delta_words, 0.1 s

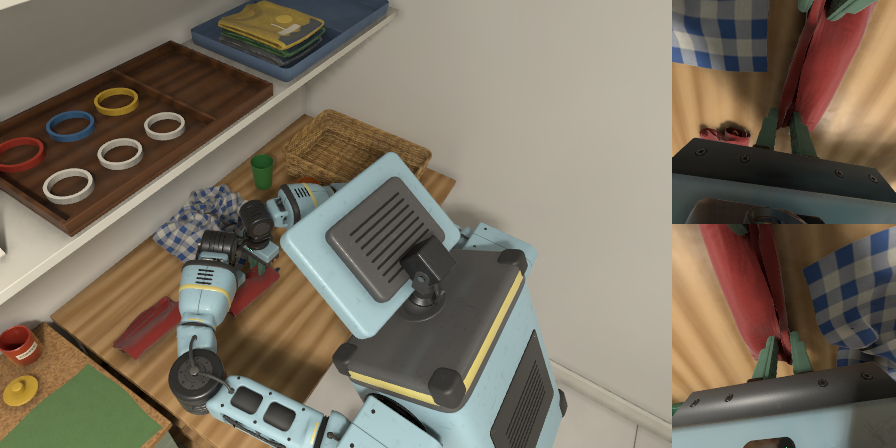R -145 1033 758, -5 100 3, -82 -5 57, 18. L -219 1023 660, -5 100 3, 83 6 -56, 19. Base. Camera 1867, 5 74 67, 100 -7 0

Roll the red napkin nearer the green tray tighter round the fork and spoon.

R left 1 away 1 tipaway 0 close 1 L left 1 away 1 tipaway 0 close 1 B500500500
